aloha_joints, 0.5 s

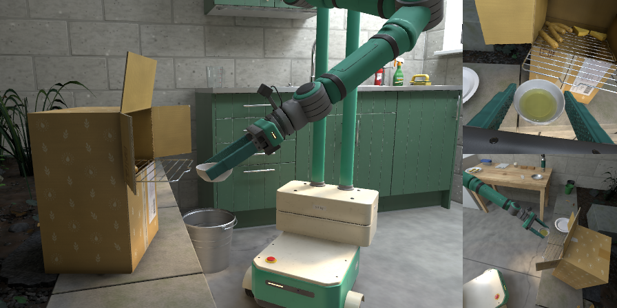R joints -67 75 129 98 15 9 105, 635 -5 727, 50 -68 -53, -81 -59 -1, 84. Camera 1302 432 907, -85 -49 -18, -50 87 -1
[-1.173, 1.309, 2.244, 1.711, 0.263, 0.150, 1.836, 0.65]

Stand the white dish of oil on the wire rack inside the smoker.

[-1.055, 1.412, 2.257, 1.834, 0.192, 0.176, 1.880, 0.56]
